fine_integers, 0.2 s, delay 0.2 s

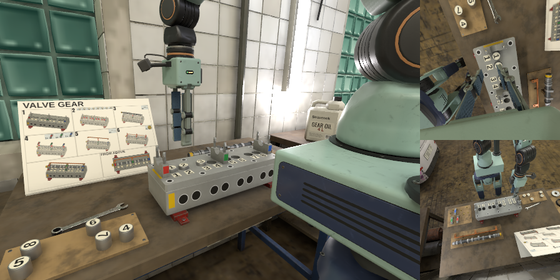R 395 170 1026, 0 0 -100, 100 0 0, 40. Base. Camera -89 393 1159, 81 -52 -27, -53 -85 2
39521,16965,102583,22235,22138,11,4004,0,0,0

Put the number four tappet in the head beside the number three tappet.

35317,27539,101167,22254,22169,4,4004,3,-3,-1
